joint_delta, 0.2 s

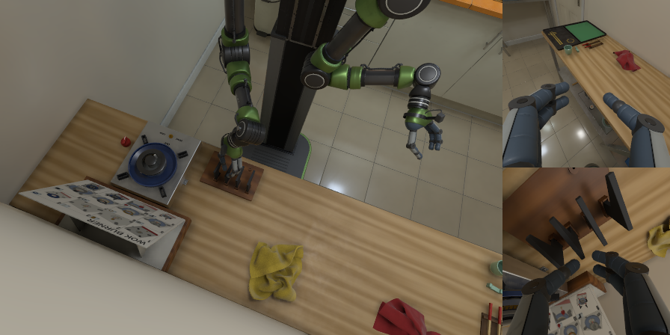R joints -28 -3 102 -32 -111 -33, 468 -105 134, 43 2 -90, 45 86 23, 18, tips 0 -18 145, 12 17 147, -12 17 146. L joints 94 -26 137 65 -98 43, 240 517 309, 53 63 -57, 76 -65 0, 50, tips 0 34 145, 12 -33 147, -12 -33 147. Torso joints 814. Base. Camera 866 75 1190, -38 -9 -92, -33 94 4

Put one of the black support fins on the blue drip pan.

R397536434405502418500t500500501i500500499m500500500 L500500500500500500501t500500500i500500499m500500499 B500500500
